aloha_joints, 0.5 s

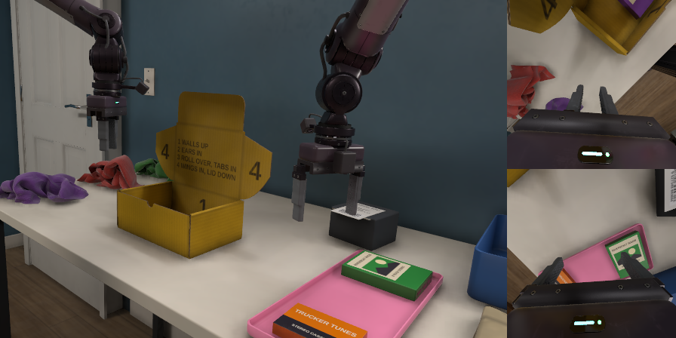R joints 71 51 -110 95 -55 -14 65, 416 -261 131, 0 0 -100, 92 -40 0, 110. L joints 62 73 -97 115 -62 -21 68, 336 309 181, 0 0 -100, -86 -51 0, 30. Torso joints 945. Base. Camera -201 -568 330, 78 60 -19, 62 -78 6
[1.086, 1.270, -1.691, 2.004, -1.077, -0.366, 1.183, 0.28, 1.243, 0.892, -1.926, 1.650, -0.966, -0.246, 1.126, 1.00, 0.945, 0.000, 0.000, 0.000]

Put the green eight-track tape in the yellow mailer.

[1.087, 1.272, -1.690, 2.005, -1.078, -0.366, 1.183, 0.28, 1.305, 0.829, -2.037, 1.281, -0.884, 0.001, 0.521, 1.00, 0.945, 0.000, 0.000, 0.000]
